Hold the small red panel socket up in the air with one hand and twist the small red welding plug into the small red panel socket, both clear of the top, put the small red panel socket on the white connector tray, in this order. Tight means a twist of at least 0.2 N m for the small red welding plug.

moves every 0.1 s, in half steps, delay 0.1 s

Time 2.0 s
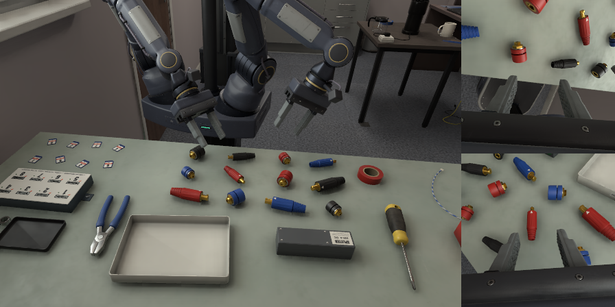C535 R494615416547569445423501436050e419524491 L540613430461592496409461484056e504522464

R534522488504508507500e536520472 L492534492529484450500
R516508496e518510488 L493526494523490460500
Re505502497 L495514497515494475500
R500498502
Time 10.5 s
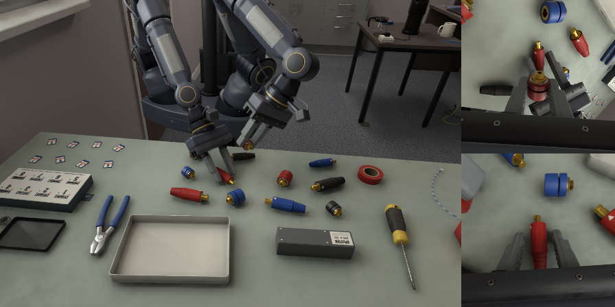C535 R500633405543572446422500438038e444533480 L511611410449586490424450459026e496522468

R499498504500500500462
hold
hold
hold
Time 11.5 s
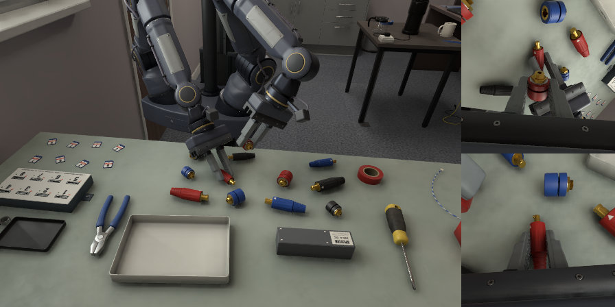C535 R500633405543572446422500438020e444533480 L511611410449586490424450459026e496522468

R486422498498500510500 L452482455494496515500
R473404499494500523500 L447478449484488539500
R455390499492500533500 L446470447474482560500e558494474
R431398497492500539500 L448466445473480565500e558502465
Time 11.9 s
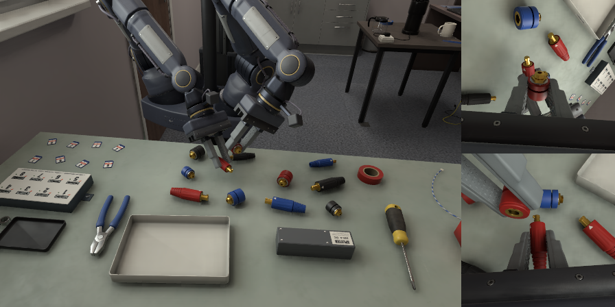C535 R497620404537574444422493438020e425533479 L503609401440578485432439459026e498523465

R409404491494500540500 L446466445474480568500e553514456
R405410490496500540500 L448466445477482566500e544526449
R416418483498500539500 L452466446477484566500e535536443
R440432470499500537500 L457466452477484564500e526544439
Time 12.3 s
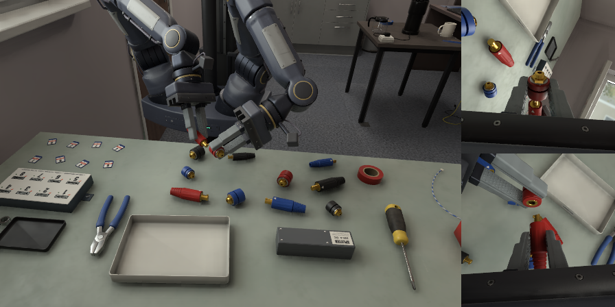C535 R481600403516579441427469439020e417526487 L491602390415539465473410466026e509525457

R467456459499500529500 L464468456479486559500e517546442
R500486459 L474474466482490547500
R517506467 L484484481488494530500
R518506478498500501500 L491492494
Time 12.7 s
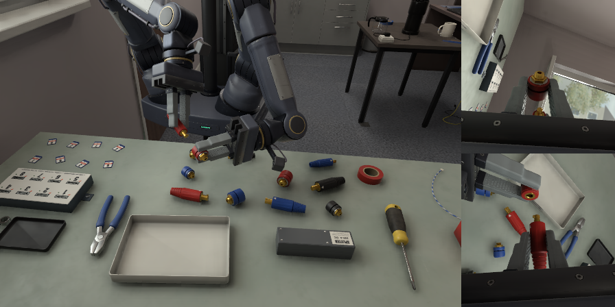C535 R474591396501581441435456438020e420527486 L484596380411498455513403478026e512533446

R510502486
R503500495
L499498504
hold
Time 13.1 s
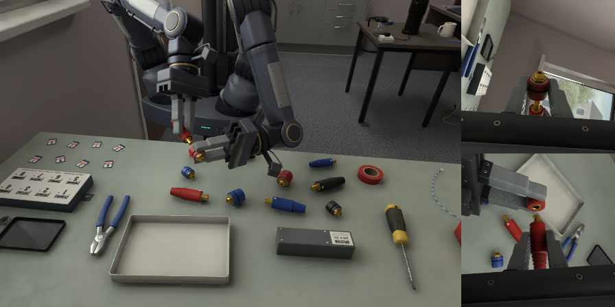C535 R477592392500580441435455439020e423530483 L483596379412492454519404481026e513535445

hold
R500498502498498501500
R500500498494496507500
R501502496494496509500
R503502495
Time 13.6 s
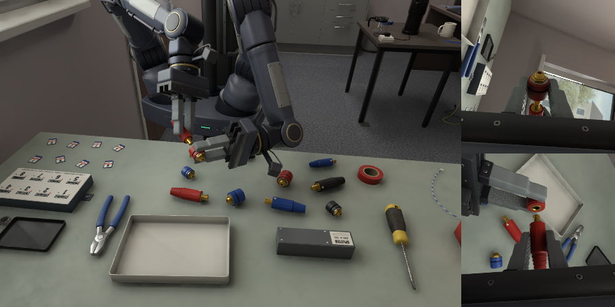C535 R477592392500579439436453439020e423529483 L483596379412492454519404481026e513535445

R504502493498500501500
R506502493
R506502493
R506500493
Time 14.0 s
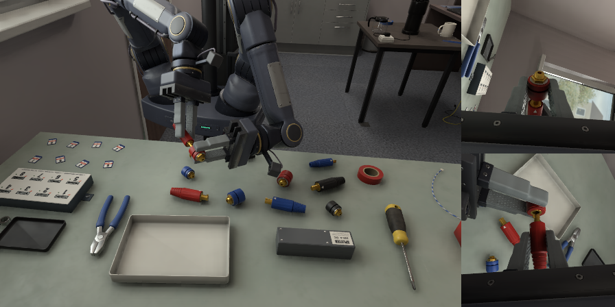C535 R478593390498578438438450439020e425530482 L483596379412492454519404480026e513535445

R506500493
R506500491
R507502489
R497498503 L497498503500500500500
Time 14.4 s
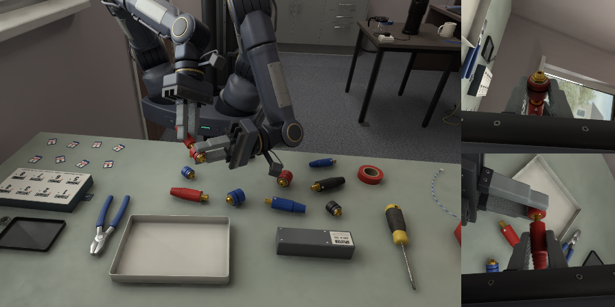C535 R479593388498578438438450439020e427531480 L484596379412493453519404481026e513535445

hold
hold
hold
hold
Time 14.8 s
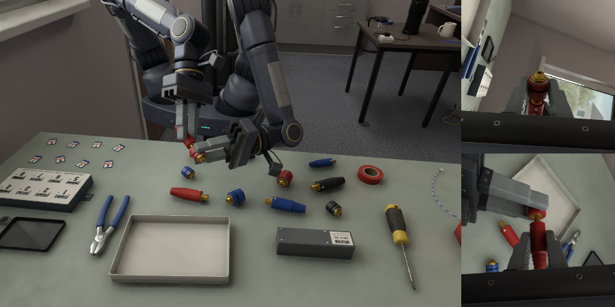C535 R479594388498578438438450439020e426531480 L483596379412493453519404480026e513535445

hold
R499496504500500502500
R500498502497498503500
R500498500494498507500
R500498500494496509500
hold
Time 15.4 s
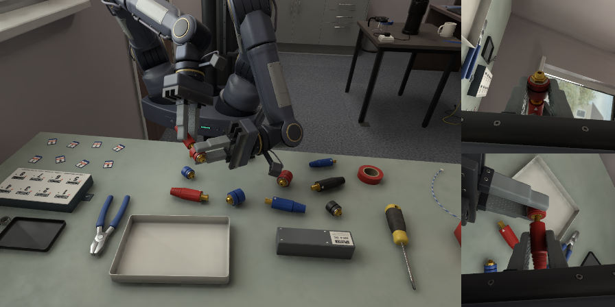C535 R479594388497577436440447440020e427531481 L483596379412493453519404481026e513535445

R500498502503502497500
R500498502507506487500
R500498502511506482500
R500498502510504484500
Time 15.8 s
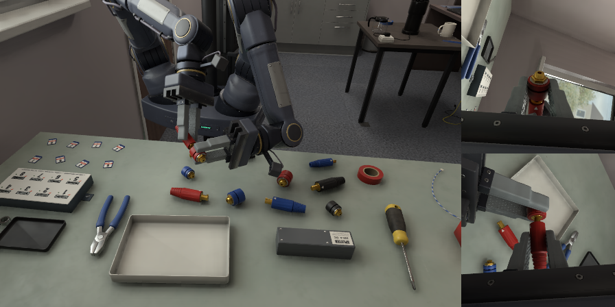C535 R479594388497578437439449439020e427531480 L483596379412493453519404480026e513535445

R500498500503502495500
R502498500495498505500
R502498499494498509500
R503500495494498507500
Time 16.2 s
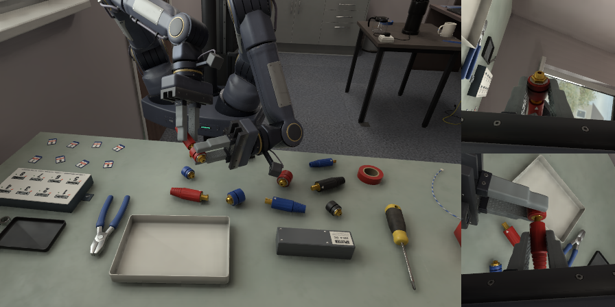C535 R479594388500580440436453439020e426532479 L484596379412493452518404480026e513535445

R504502493
R504500493
R503498497
hold
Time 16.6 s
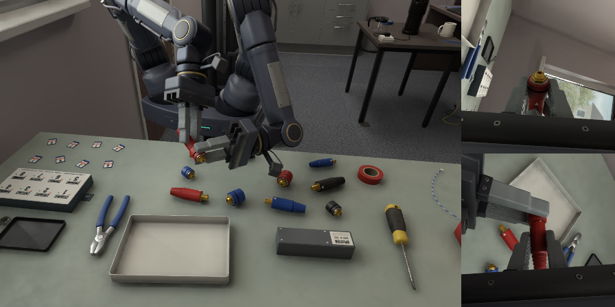C535 R480594386498578438438450439020e428533479 L483596379412493453519404480027e513535445

hold
R500498502507504489500
R500498502514508477500
R500498500523512467500
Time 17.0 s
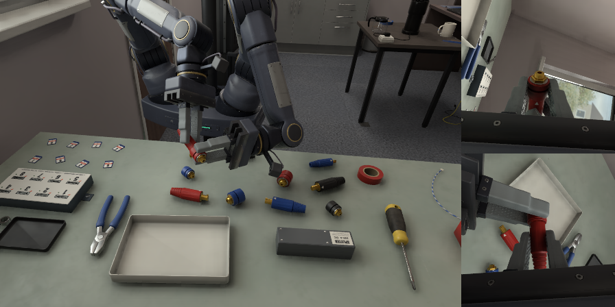C535 R481594386499579439437452439020e428534478 L484596379412493453519404480026e513535445

R500498500526514461500
R501498502530516456500
R501498502530516456500 L499498506498502500500
R501498502530516456500
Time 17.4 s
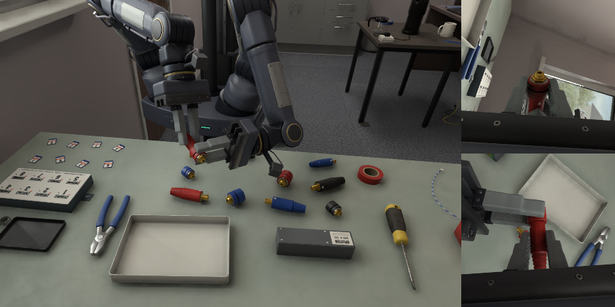C535 R480594386517587454423483439020e421539474 L483596379412493452519404480026e513535445

R500498502530516456500
R500498502530516456500
R502498500530516456500e466554473
R502498500532516457500e462566470
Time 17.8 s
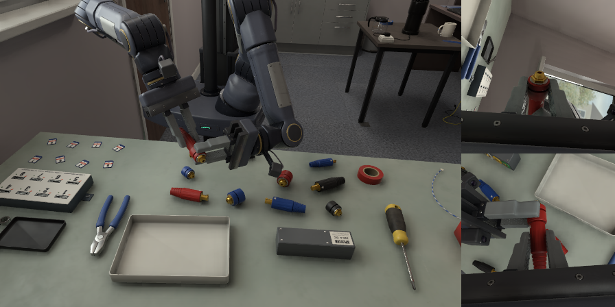C535 R481594386540587470417520448020e414546470 L483596379412493453519404480026e513535445

R500498500532516457500e460574469
R500498502532516457500e461574474
R500498502532516457500e464578478
R500498502532516455500e466580481
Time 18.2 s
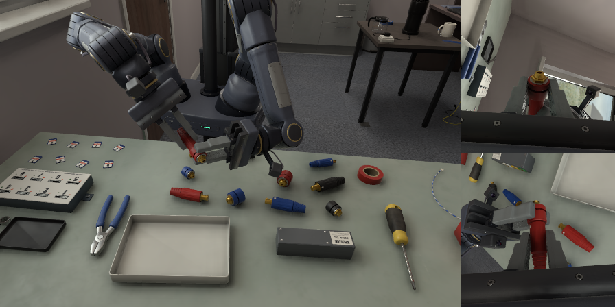C535 R481594386562576483424554464020e406559464 L484596379412493452519404480026e513535445

R500498502532516457500e469582486
R500496500532516457500e471580491
R500498500532516457500e475580492
R500496500532516457500e476582498
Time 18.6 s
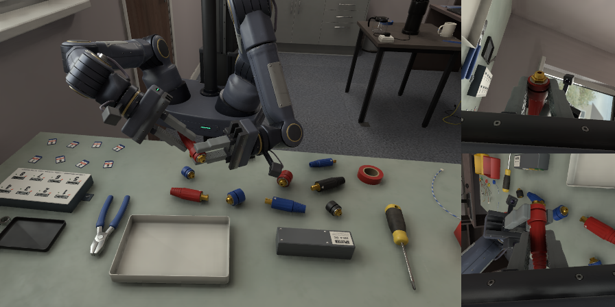C535 R481594386582557490442581487020e399575461 L483596379412493452519404480026e513535445

R500498502532516457500
R500496502531516458500e480584505 L499496506e501504496
R500496502529514460500 Le499502496
R500498500525512465500e494578507
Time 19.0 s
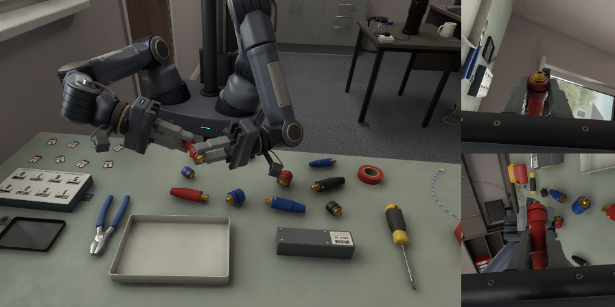C535 R481594386594532491469594510020e394591462 L483596379412493453518404480026e513535445

R500498500519510474500
R500496500512506485500
hold
hold
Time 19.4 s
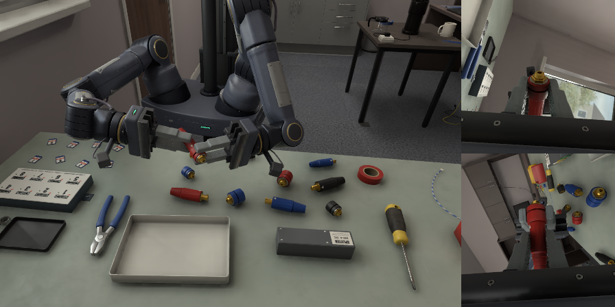C535 R481594386598516488487596524020e392602463 L484596379412494453518404480027e513535445

R500498500500502498500
L500498502500500500500
hold
hold
R500496502
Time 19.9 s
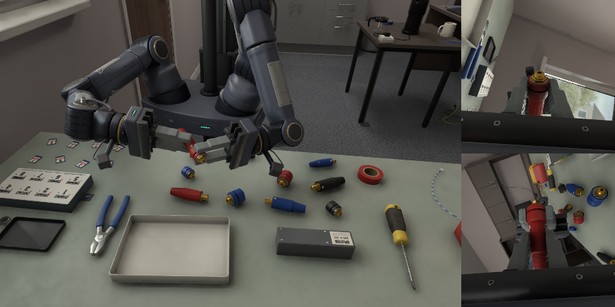C535 R481594386598516488488596525020e392603463 L483596379412494453517404480026e513535445

L500498502500500500500
hold
hold
hold
L500498502500500500529
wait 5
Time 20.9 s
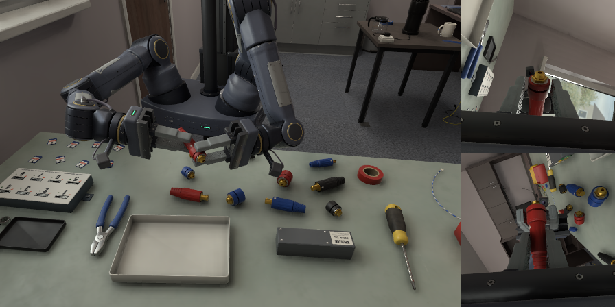C535 R481594386598515487488596525020e392603463 L483596379412494453517404479042e513535445

hold
L512498511498500501500
L529500522497500503500
L551502527
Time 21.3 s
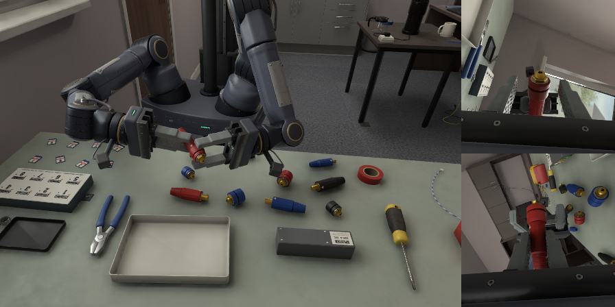C535 R481594386598515487488596525020e392603463 L484596379412494453518404480055e513535445

L566506523e546504491
R500504494490504508500 L566508515e558504492
R498512477474508520500 L555508504e560506493
R494518457456512534500 L533504500e540506496
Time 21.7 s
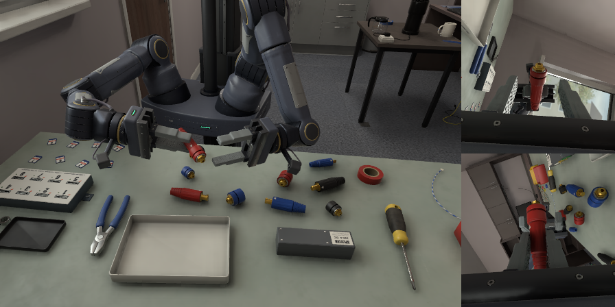C535 R481594385598517486487596523020e392602463 L496597383412492453519404480055e522535443

R489524446445514546500 L514502502
R487528439439512552500
R483528436439510559500 L500498502
R484528434442506566500
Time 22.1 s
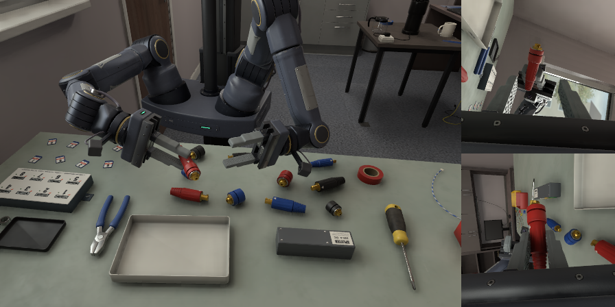C535 R479599375588536469459591491020e394595462 L500598383412492453519404480055e527536443

R485526438448504567500
R485528438451500570500
R480528439454496573500
R481534446460494574500
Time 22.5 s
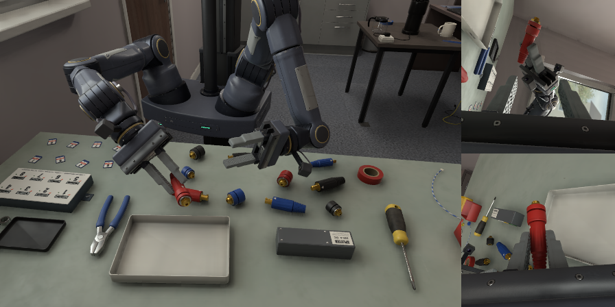C535 R476606361564557449424553464020e401584459 L501598383412492453519404480055e527536443

R484544459467492572500
R488556474478494554500
R492560490491498527500
R496548501
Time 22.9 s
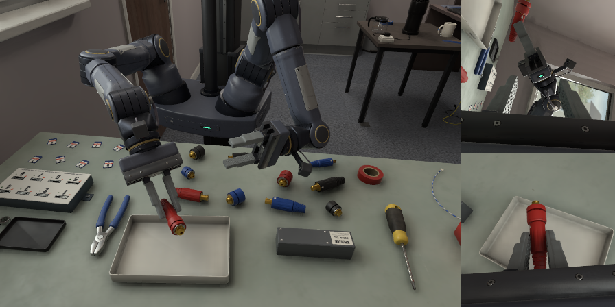C535 R473615352537568437412503452020e412579457 L501598383412492453519404480055e527536443

R499522504
hold
hold
hold
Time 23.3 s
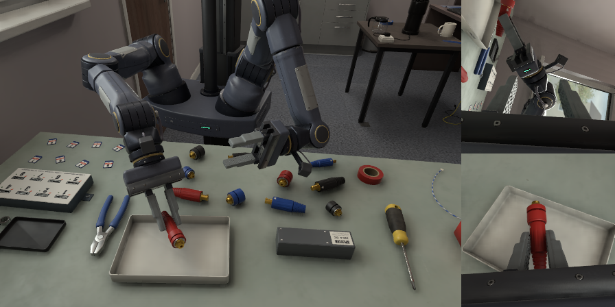C535 R473621352534569437412500452020e413581456 L501598383412492453519404480055e527536443

hold
R499518504
R499538504
R497544503
R498532501498500500500
R499524504
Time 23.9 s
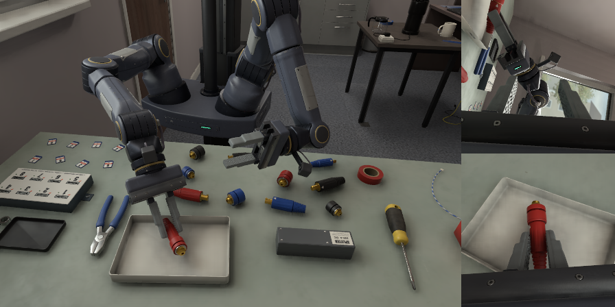C535 R473627352534569437412500453020e412584456 L501599383412492453519404480055e527536443

R499516504
R500506502
hold
R499498504
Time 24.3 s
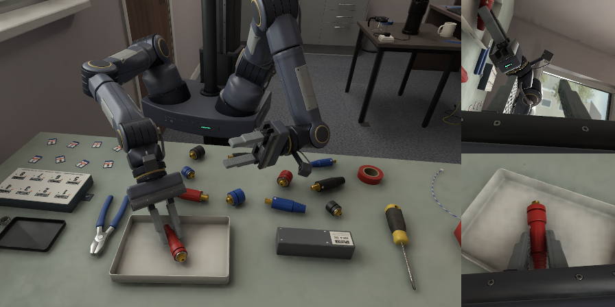C535 R473631352535569436412500452020e412586456 L501598383412492453519404480055e527536443

hold
hold
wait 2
R500498502500500500530
hold
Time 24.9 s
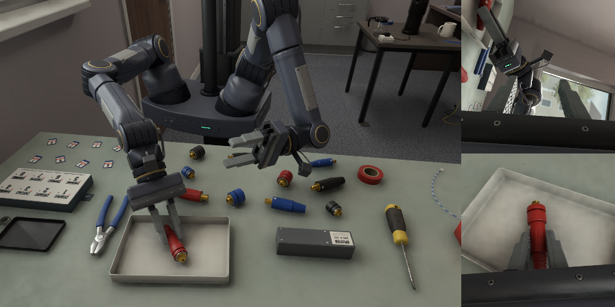C535 R473632352535569436412500452020e412586456 L501598383412492453519404480055e527536443

hold
hold
hold
hold
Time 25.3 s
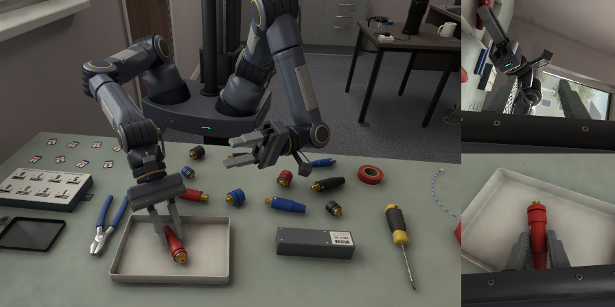C535 R473632352534569437412500452031e412586456 L501598383412492453519404480055e527536443

hold
hold
R496486507
R492464515
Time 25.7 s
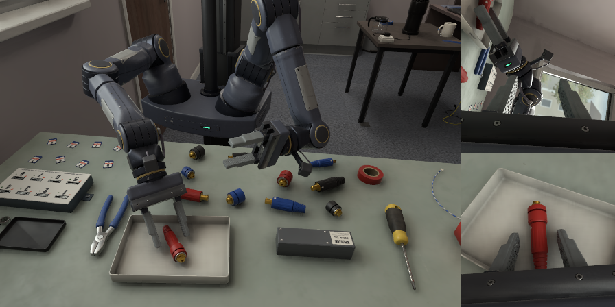C535 R473632352535569437412500452050e412586456 L501598383412492453519404480055e527536443

R485438525
R480420536
R477412542
R476414544
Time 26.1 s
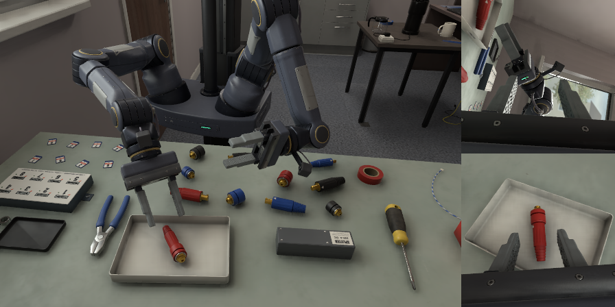C535 R470619357534569436412500453050e406579458 L501598383412492453519404480055e527536443

R479424540
R484442531
R491464520
R495482511
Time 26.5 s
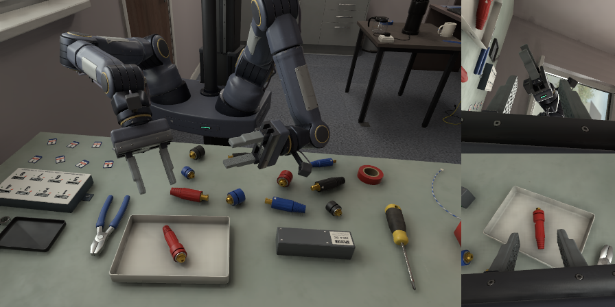C535 R466605364534569436412500453050e399569463 L501598383412492453519404480055e527536443

hold
hold
hold
hold
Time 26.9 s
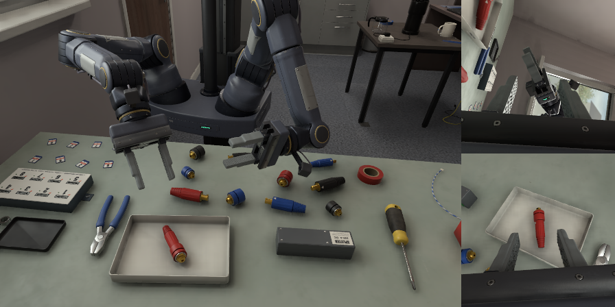C535 R466604364535569437412500452050e398568464 L501598383412492453519404480055e527536443

hold
hold
hold
hold
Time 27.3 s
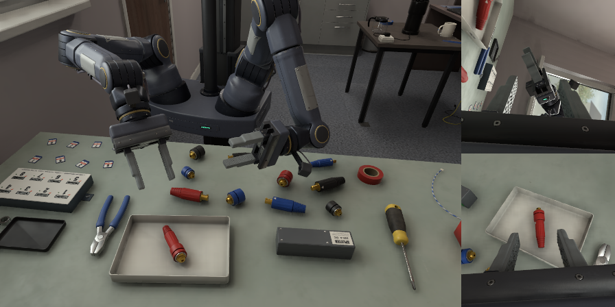C535 R466604364535569437412500452050e398568464 L501598383412492453519404480055e527536443

hold
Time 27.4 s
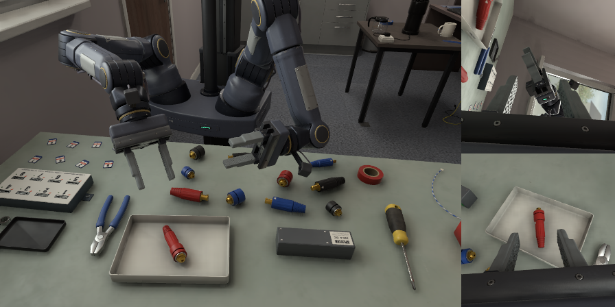C535 R466604364535569437412500452050e398568464 L501598383412492453519404480055e527536443

R500498502
done
